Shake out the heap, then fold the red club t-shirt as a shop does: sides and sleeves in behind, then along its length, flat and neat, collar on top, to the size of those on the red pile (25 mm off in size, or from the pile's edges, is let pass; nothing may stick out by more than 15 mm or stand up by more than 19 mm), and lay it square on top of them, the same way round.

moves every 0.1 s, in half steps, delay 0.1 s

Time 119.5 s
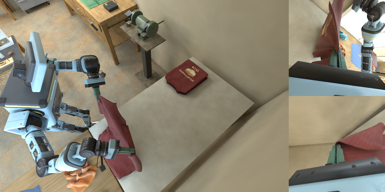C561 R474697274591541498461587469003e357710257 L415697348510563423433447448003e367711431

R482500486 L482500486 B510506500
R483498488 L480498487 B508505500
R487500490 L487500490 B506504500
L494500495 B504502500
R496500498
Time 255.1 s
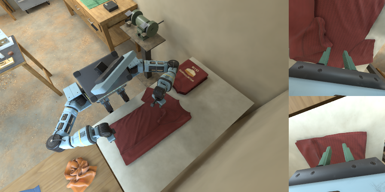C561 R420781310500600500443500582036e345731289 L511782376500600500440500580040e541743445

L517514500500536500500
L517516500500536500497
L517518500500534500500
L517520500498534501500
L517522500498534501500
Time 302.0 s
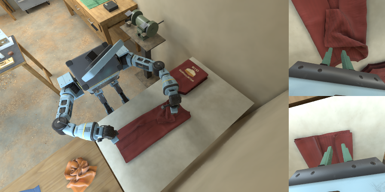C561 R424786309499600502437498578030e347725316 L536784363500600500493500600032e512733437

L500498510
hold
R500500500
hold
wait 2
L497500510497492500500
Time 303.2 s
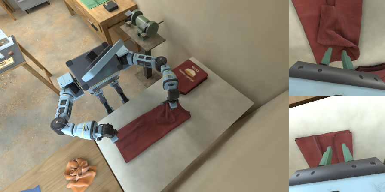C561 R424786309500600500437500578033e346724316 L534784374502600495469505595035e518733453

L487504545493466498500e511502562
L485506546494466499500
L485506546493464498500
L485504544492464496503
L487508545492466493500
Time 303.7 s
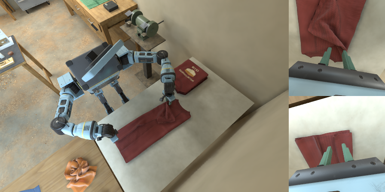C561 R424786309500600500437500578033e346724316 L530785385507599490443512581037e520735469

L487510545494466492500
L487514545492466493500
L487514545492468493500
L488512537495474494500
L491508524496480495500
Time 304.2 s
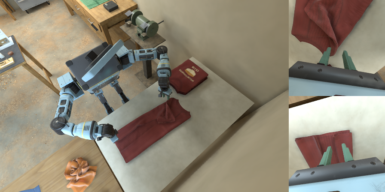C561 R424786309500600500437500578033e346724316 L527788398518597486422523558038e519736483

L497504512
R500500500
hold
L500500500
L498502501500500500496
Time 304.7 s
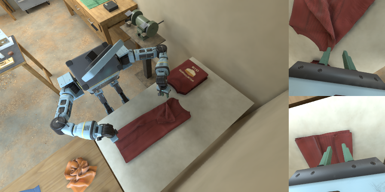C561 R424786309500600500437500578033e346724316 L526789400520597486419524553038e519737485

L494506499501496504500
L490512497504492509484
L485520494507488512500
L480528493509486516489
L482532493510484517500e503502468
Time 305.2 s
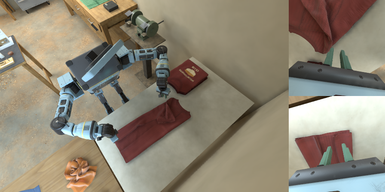C561 R424786309500600500437500578033e346724316 L522794399511599494412513546011e520738481

L488534494510486517500
L494534495505488514500
L498534494503490510500
L508526491503492508500
L516518488502494506503
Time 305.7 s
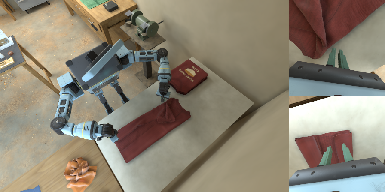C561 R424786310500600500437500578033e346724316 L522802397501600500407501537011e520740475

L524508489
L532502489500498500495
L533500487
L533498487
L536498488
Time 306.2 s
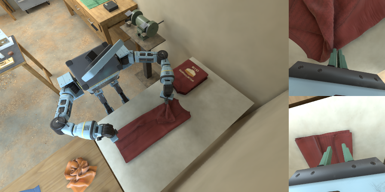C561 R424786309500600500437500578033e346724316 L530803394500600500406500535005e520741471

L534500489501500502500
L533502490
L533500487500500503500
L533500487501500504500
L533500490
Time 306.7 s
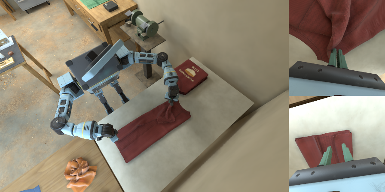C561 R424786309500600500437500578033e346724316 L540803390497600501407496535005e520742464

L532500489500500503500e498494477
L532500489501500504500
L533500487
L532498489502502503500
L530490490
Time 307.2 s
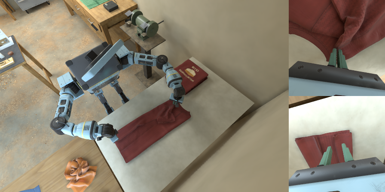C561 R424786309500600500437500578033e346723316 L548803388493600503407493536005e518741456

L525482494500504500500
L518474497499508498500
L510468500498508497504
L504466499496508495500
L501466502498510494500
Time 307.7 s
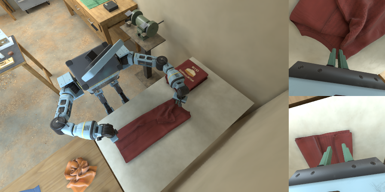C561 R424786309500600500437500578033e346723316 L552796387495600502409495542009e518738454

L495466506498512494503
L488470511497512492506
L485474514497512492500
L482476516496512495500
L478480517496510495500
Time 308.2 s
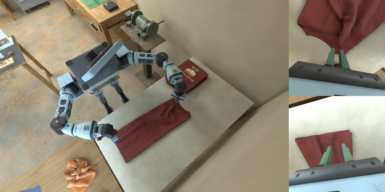C561 R424786310500600500437500578033e346723316 L549788389501600499414502552015e519735462

L476484518496508495504e503488538
L474486519498508497500
L474488519498508497500
L478490514498506497500
L486494511499504498500
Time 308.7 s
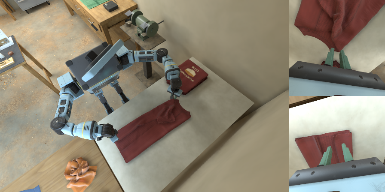C561 R424786310500600500437500578033e346724316 L542784394505600496419507558019e520734472

hold
L498500501
hold
hold
L502500489502492499503
L502500476503484500505
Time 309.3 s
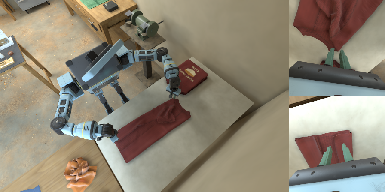C561 R424786310500600500437500578033e346724316 L541784394506600496418507556022e520734471

L502502463501476502500
L504504452500468503503
L503504448501464502500
L503506448501464502500
L503508448501464502500
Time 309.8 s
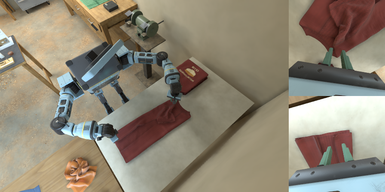C561 R424786309500600500437500578033e346724316 L542785380504600499404505527027e519734457

L503508448501464502504
L503508448501464502500e481496439
L502510446500464503500e479496438
L502512446500464503500
L502518446500464503500
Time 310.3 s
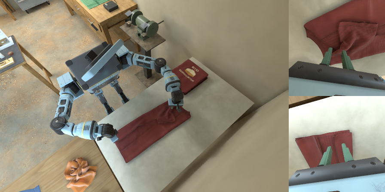C561 R424786309500600500437500578033e346723316 L543788367502600501400502496031e513734439

L502518446498466501500
L500518450498468501500
L499516458500472503500
L500512467498480501500
L502506483500490500500
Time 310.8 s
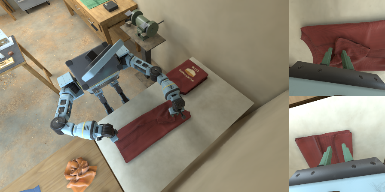C561 R424786309500600500437500578033e346723316 L542792355500600500405500469031e503737421

L502502496
hold
hold
L500508500498500501500
L501520502497498502497
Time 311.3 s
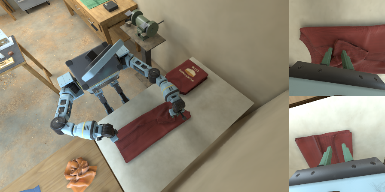C561 R424786309500600500437500578033e346723316 L542793355500600500405500468031e502737420

L501532502498498504500
L501538502498500507500
L500542500
L502540499498500504500
L500534500498500504500
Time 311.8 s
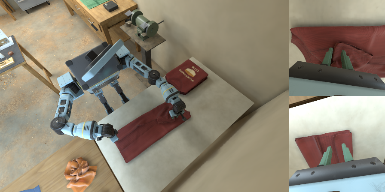C561 R424786309500600500437500578033e346723316 L543803355495600498406495467028e500742418

L500524500
L500512500
hold
hold
hold
L502500499500500500492
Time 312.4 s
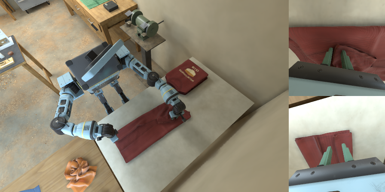C561 R424786309500600500437500578033e346723316 L542807355494600498406494468028e499744417

hold
hold
hold
L500500500500500500493
hold
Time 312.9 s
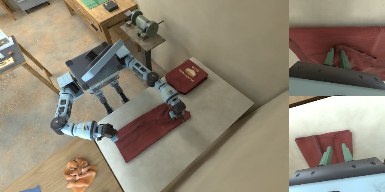C561 R424786309500600500437500578033e346723316 L543807355494600498406494468013e498744416

hold
hold
L500500500500500500494
hold
L500500500500500500505
hold
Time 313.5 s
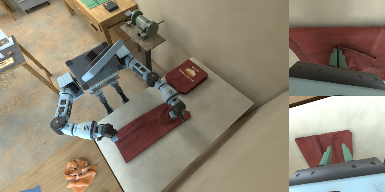C561 R424786309500600500437500578033e346723316 L543807355494600498406494468004e498744416

L500500500500500500495
hold
hold
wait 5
L500496500498502501500
L499490498498506501500
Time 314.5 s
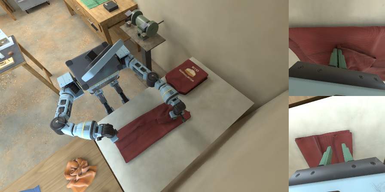C561 R424786309500600500437500578033e346723316 L543807355494600498406494468002e498744416

L499486496500512500500
L498484494500514500500e467490463
L496490495500510500500e476494475
hold
L501498502
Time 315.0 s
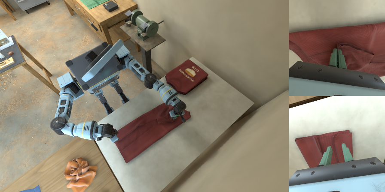C561 R424786309500600500437500578033e346724316 L542803354493600498403493476002e493742411

hold
hold
hold
hold
L504498495498504497500e525500526
L501496492495510494500
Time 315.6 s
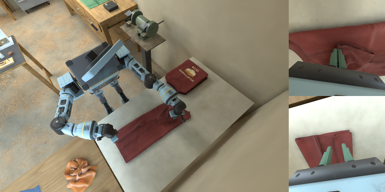C561 R424786309500600500437500578033e346724316 L542803353494600497403494478002e495742413

L500496490490516490500
L501496482486520488500
L500498480485522486500
L499500478485524486500
L500504480488524487500
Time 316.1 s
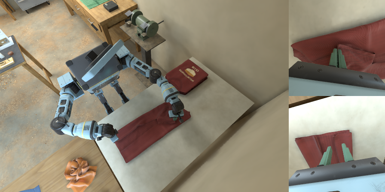C561 R424786309500600500437500578033e346724316 L542802349503599487400502494002e506742425

L501508482489520488500
L499508486491516492500
L498506491494510495500
L499504496498506497500
hold
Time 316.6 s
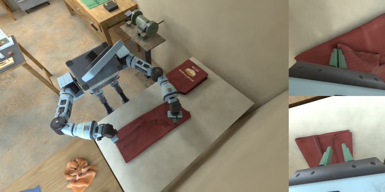C561 R424786309500600500437500578033e346724316 L542804345508597478401510508002e507744428

hold
hold
L500500500500500500512
hold
hold
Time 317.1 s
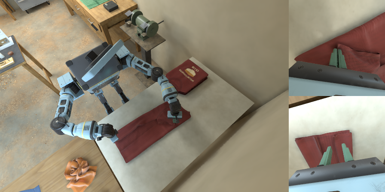C561 R424786309500600500437500578033e346724316 L542804345508597478401510509011e507744428

hold
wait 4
L500488503
L496476505500498500503
L490462510501492502500
L483454518504486505505
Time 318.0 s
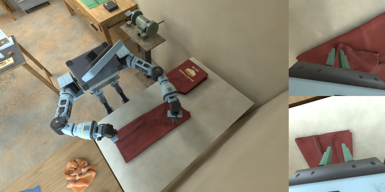C561 R424786309500600500437500578033e346724316 L542801346508597478401510508017e509741430

L476452521506482505500
L470456523506480505504
L466460525508476507500
L463464528508476507503e509472516
L460466527509476506500
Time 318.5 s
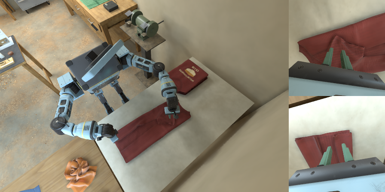C561 R424786310500600500437500578033e346723316 L534788352507599485401506489028e512735436

L460466527510472507503
L458470527510472510500
L454470525509474508503
L452474526509474508500
L454478525509474508500
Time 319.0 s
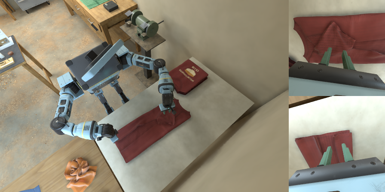C561 R424786309500600500437500578033e346723316 L521779360503600496407501462034e513730440

L463482521508478507500
L471488515505486504500
L485494506504492502500
L496498501501498502503
hold
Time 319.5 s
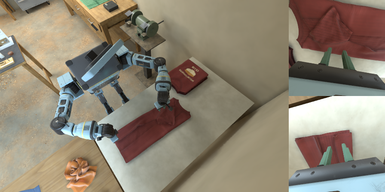C561 R424786310500600500437500578033e346723316 L515776364500600500413500451034e513729441

hold
hold
hold
B504501497
B516502489
B531504478
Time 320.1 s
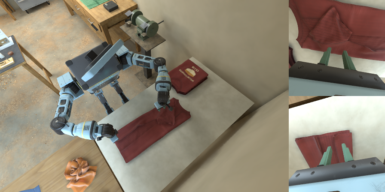C561 R423785308500600499438501579033e346723315 L515775361500600499412500453037e515729437

L505506494 B545506469
B552507464
B552507464
B544506468
B531504477
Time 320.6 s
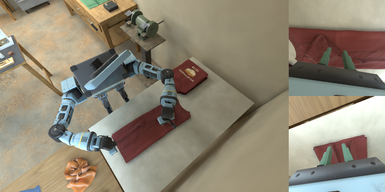C561 R424786284500600500448500585033e347723300 L521777326500600500407500463037e530729400

B515502489
hold
hold
hold
hold
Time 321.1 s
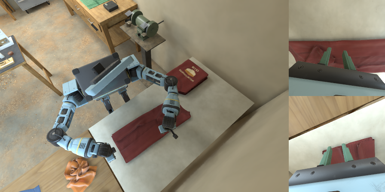C561 R422786280500600500450500587033e347723298 L521776319500600500406500466037e532729395

hold
hold
hold
R502500499500494500500 L484500502500498500500
R505500496500486500500 L464502502500496500500
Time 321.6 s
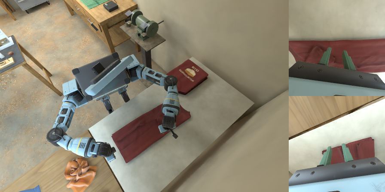C561 R423786279500600500449500586033e347723298 L520776319500600500406500465037e532729395

R508500497499480498500 L442502503500494500500
R510500497499474498500 L426502505500492500500
R510500497499472498500 L421504505500490500500
R510500497499472498500 L421506505500490500497
R511500494499472498500 L421508505501490502500e485498476
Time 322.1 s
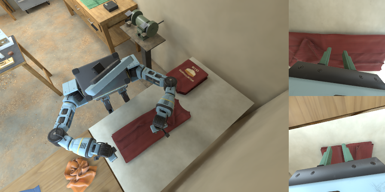C561 R425786278502600499430502571033e349724298 L501777320500600499409500458035e530730391

R511500494500472500500 L421508502501492502500e482492476
R512500496500470500500 L421508502500492500500e480494473
R514500495499472498500 L423508501500490500500e477500470
R512502496499472498500 L422510499503490500500
R511498494499472498500 L420506497500492500500
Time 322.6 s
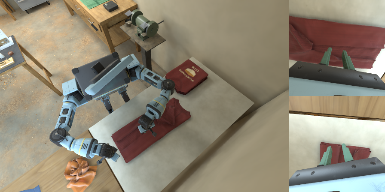C561 R429786277503600499413503550033e352725298 L479779320500600500413500450034e523730383

R511502494499472498500 L422510499502494499500
R514502495499472498500 L423512498502496499500
R514502495499472498500 L423512498502498499500
R514504495500472497500 L424512495500498497500
R512506496500472497500 L424514495502498496500e449494459
